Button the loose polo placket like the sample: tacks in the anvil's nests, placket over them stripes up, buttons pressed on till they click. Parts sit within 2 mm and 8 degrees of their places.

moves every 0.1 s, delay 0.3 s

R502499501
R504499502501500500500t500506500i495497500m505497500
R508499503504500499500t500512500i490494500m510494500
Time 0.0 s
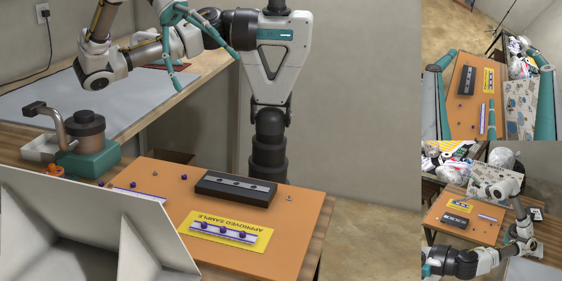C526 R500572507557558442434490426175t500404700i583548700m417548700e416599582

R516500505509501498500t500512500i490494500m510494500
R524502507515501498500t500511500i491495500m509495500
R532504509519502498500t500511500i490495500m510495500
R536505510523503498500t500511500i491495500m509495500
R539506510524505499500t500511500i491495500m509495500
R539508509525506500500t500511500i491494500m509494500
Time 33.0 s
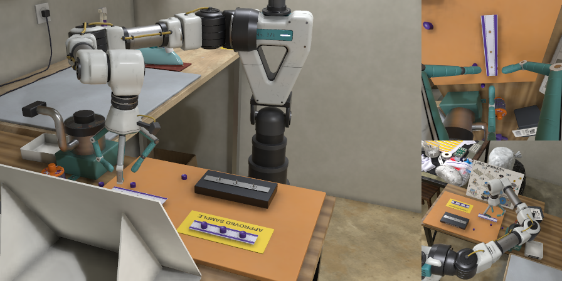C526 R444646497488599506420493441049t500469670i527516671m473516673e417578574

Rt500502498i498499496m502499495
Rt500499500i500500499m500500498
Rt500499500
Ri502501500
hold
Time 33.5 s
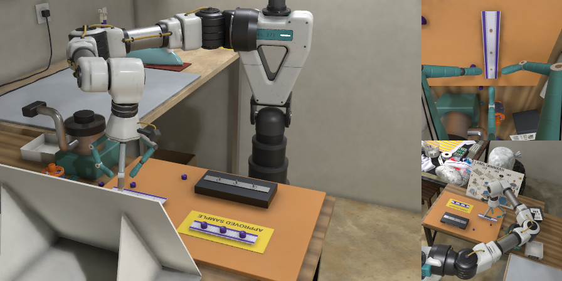C526 R444649497487599506421493439043t500472667i524514668m475514668e417579574

hold
R501504501
R501510501
R501518502
R501522501
R502520501
R502515501
R502508501
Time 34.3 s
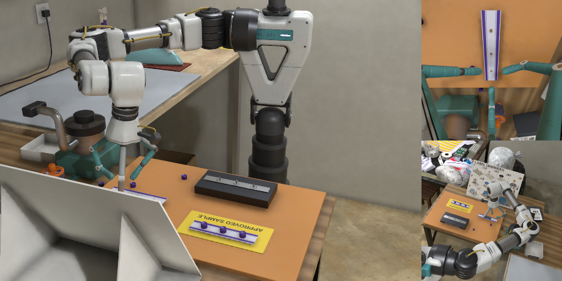C526 R444651497487599505421493439046t500471668i526515668m474515668e417580574

hold
hold
hold
hold
Rt500505500i495498500m505498500
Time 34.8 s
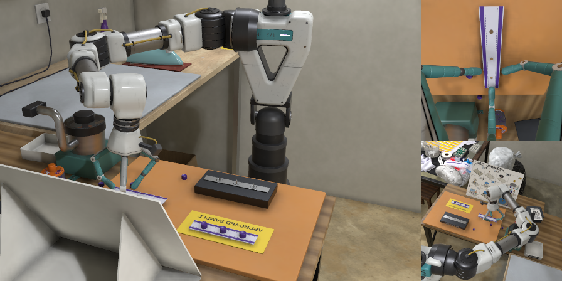C526 R445658497487599505421493439046t500471668i526515668m474515668e417583574

hold
Rt500505500i496497500m505497500
Rt500505500i496497500m504497500
Rt500501500i499499500m501499500
Rt500502498i496498498m503498498
Rt500502498i496497497
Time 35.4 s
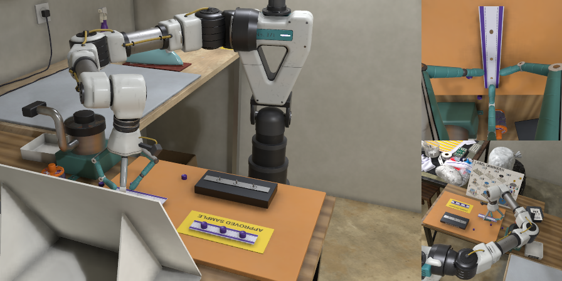C526 R445658497487599505421493439034t500477668i521512668m480511668e417583574

Rt500504498i496497498
R501499501t500503499i497496499m501499500
hold
Rt500503499m501500500
hold
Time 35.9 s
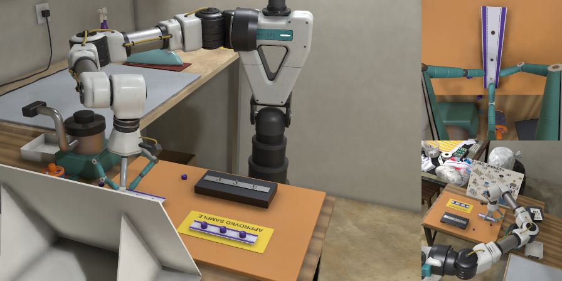C526 R445658497487599505421493439031t500477667i520513667m483509666e417583574

R501497501i497495498
R501491501
R503482501
R512470502
R524462503500499500500
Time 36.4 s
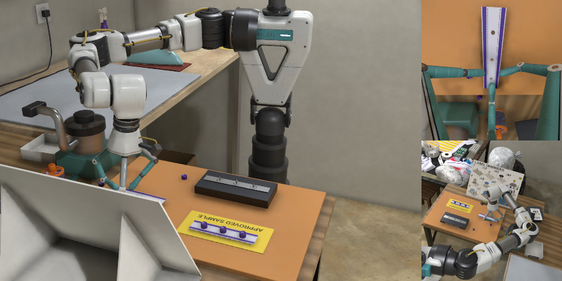C526 R445657497487599506421493439030t500477667i520513668m484509666e417583574

R543465506
R559475508
R570487509
R574494510501500501500e521499469
R575497510e524500466
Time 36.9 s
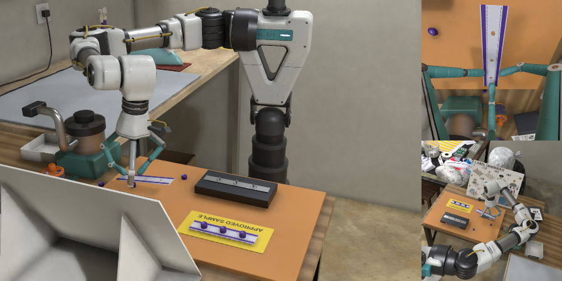C526 R453647498487599505421493439030t500477667i520513668m484509666e417579572

R575499511e527500465
R574500511500499500500e531501464
R572500511e531492466
R564501509500499500500e529491470
R553503508e526494475
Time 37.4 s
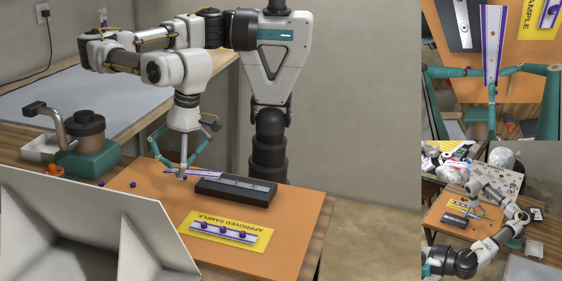C526 R482645501486599506421492439030t500477667i520513668m484509666e426578559

R537506506
R523508504
R512508503
R505507502
R502504501
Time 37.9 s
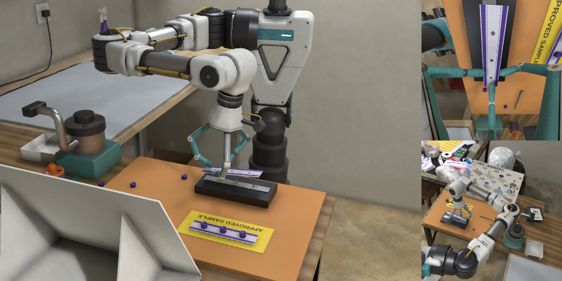C526 R504646504485599506422492438030t500477667i520513668m484509666e438576546

hold
hold
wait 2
R502500500502499505500
R502502499504498509500e518490486
R503506499505498511500e521487484
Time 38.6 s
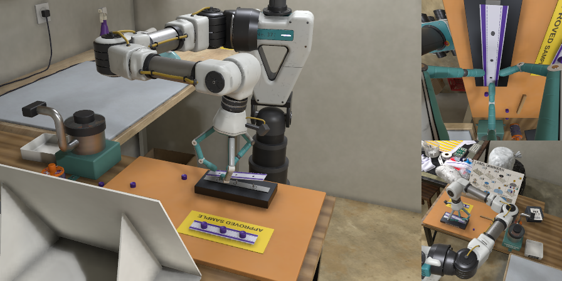C526 R506649504486599506422492438030t500477667i520513668m484509666e440578545

R503509499504498510500e519488486
R502510500e512494492
R501509501
hold
hold
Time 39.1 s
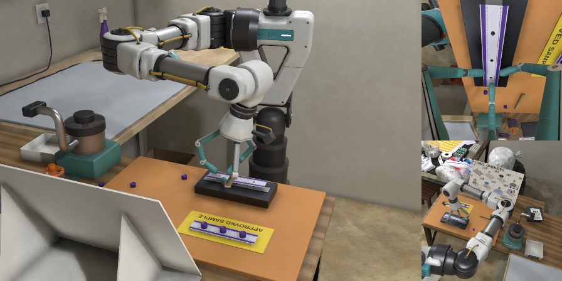C526 R505651504474596510425487436030t500477667i520513668m484509666e447574539

hold
hold
hold
Rt500502500i499497499
Rt500501500i499500500
Rt500499500i501501500m499501500
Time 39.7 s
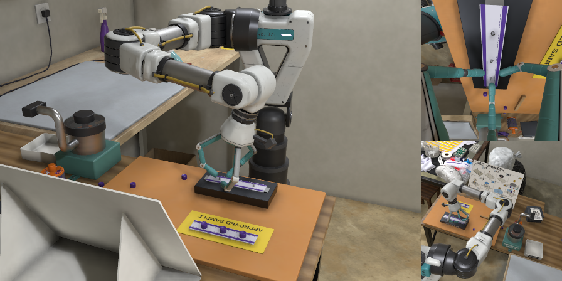C526 R505653504474596511425487435030t500477667i520513668m484509666e447574539

Rt500498500i502501500m498501500
Rt500497500i503501500m497502500
Rt500497500i503501500m497502500
Rt500495500i504502500m493504501
hold
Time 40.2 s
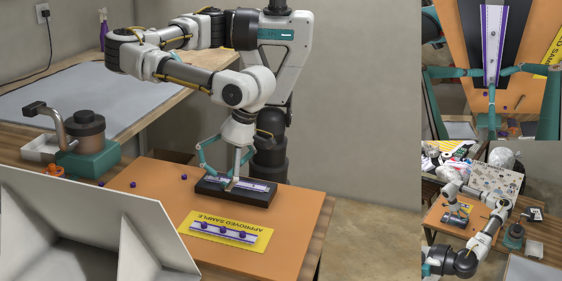C526 R505653504474596511425487435035t500475667i522514668m482511666e447574539

Rm495502501
Ri501500500
R501496500
R501490501e499491501
R500484501499500497500e494483505
R500479501497500493500e483481513
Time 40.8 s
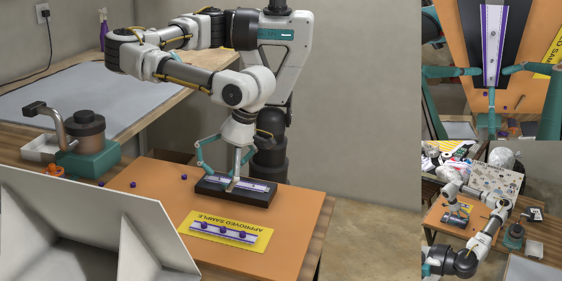C526 R505653504474596511425487435046t500470667i526516668m475514667e447574539

R498476502495499487500e472487522
R497473502494499482500e462494531
R497473503493499482500
R497476502494499484500
R499483502496499489500
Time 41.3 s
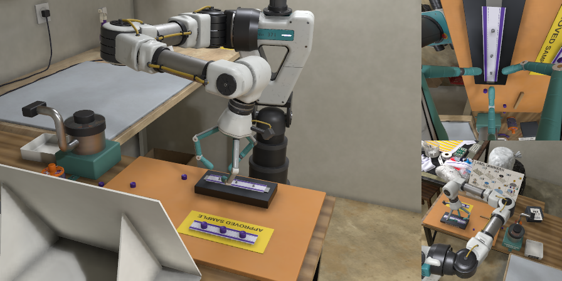C526 R505646504482598507424491435046t500470667i526515668m475514667e440568545

R500490501
hold
hold
hold
hold
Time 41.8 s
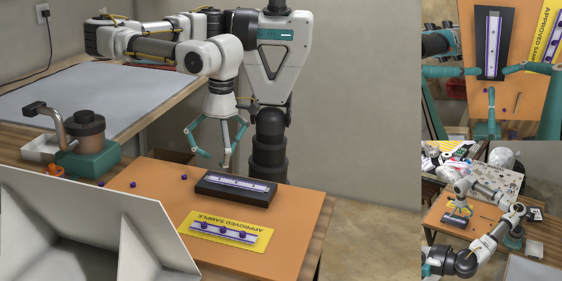C526 R505639504500600500424500435046t500470667i526515668m475514667e432568553

Rt500497504i502501503m497502504
Rt500482518i514508517m486509518
Rt500459529i534520529m465520529
Rt500447524i541524525m459524525
Rt500459512i533519513m467519513
Rt500480502i522512502m478513502
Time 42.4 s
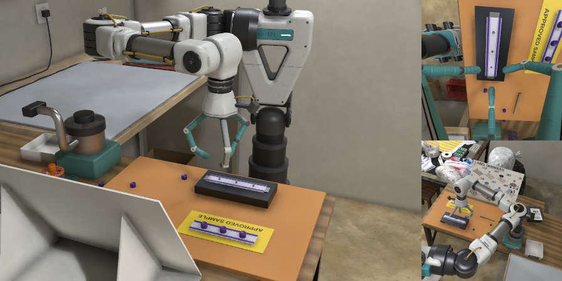C526 R505639504500600500424500435060t500463676i531518675m469518675e432568553

Rt500492500
hold
hold
R497496504t500506500i494497500m506497500
R491494507t500512500i489494500m511494500
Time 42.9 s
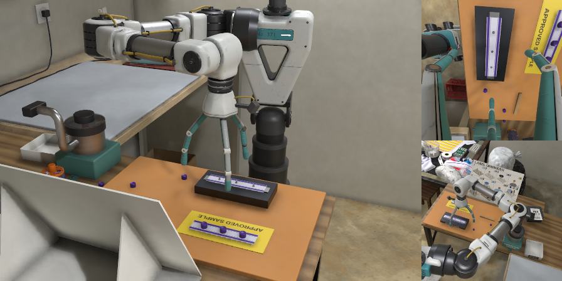C526 R505639504500600500424500435175t500405700i582547700m418548699e432568553

R484493511t500511500i489494500m511494500
R479494514t500511500i490494500m510494500
R477495516t500511500i490494500m510494500
R476497517t500510499i490494500m510494500
R476498517t500510499i490494500m510494500
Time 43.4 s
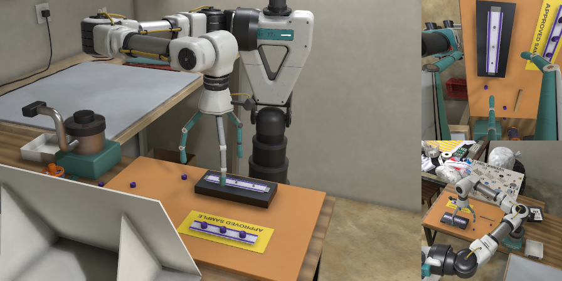C526 R501638507500600500424500435149t500418700i569540700m430541699e428568557

R476499517500500500500t500511500i490494500m510494500
R476500517t500513500i490494500m511494500
R476502516t500513500i490494500m511494500
R476505516t500512500i489494500m511494500
R478508514t500512500i489494500m510494500
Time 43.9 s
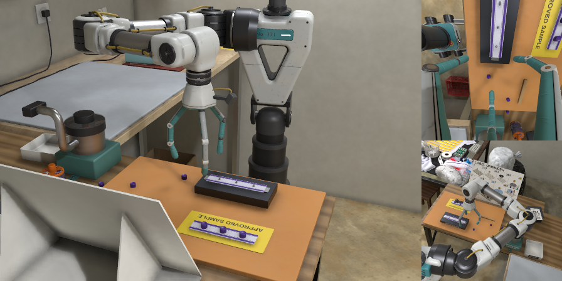C526 R492637513500600500424500435114t500435699i554531699m446532699e422569565

R484510511t500512500i490494500m510494500
R491512507t500512500i490494500m510494500
R497511504t500512500i490494500m510494500
R500509502t500512500i490494500m510494500
Rt500512500i490494500m510494500
